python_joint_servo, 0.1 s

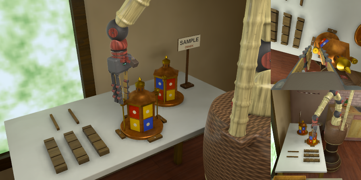R joints -39 9 35 97 0 39 21, 434 329 967, 0 0 -100, 31 -95 0, 32. Torso joints 254. Base. Camera -402 743 1444, 78 -45 -43, -52 -86 -5
arm.servo_j([-0.684, 0.153, 0.609, 1.688, -0.003, 0.683, 0.369])
arm.gripper.move(0.032)
torso.move(0.254)
base.move(0.000, 0.000, 0.000)

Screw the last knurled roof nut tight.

arm.servo_j([-0.684, 0.154, 0.608, 1.687, -0.003, 0.684, -0.089])
arm.gripper.move(0.012)
